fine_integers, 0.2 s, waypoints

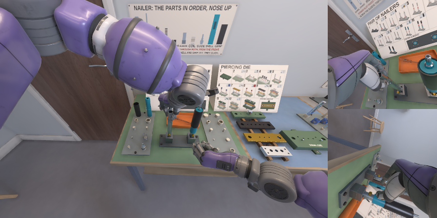R 434 -89 886, 86 37 -34, -40 92 0, 12, tips 15 28 124, 15 66 125, 6 43 74, -10 40 66. L 493 43 976, 1 2 -100, -82 -57 -2, 11, tips 16 -32 124, 23 -58 125, 6 -58 125, -10 -40 59. Base. Head 10 42. Camera 177 14 1294, 73 13 -67, 17 -99 0
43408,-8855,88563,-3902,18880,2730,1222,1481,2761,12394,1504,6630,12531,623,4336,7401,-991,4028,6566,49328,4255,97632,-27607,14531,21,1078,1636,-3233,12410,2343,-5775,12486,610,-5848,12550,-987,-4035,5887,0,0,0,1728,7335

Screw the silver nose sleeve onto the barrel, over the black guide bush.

43419,-8877,88547,-3898,18880,2722,1209,1491,2758,12395,1488,6598,12524,662,4348,7435,-990,4034,6568,49335,4265,97733,-23312,20816,44,0,1540,-4425,12008,2245,-5194,12299,606,-5148,12248,-988,-4131,5699,-3,-2,0,1719,7328
